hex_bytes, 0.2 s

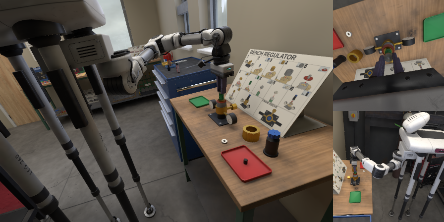R 206 279 668, 0 100 1, -22 -1 98, 22. Base. Camera 1282, -8 46 89, 99 17 0

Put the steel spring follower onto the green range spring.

800800800800800800A9E800800800
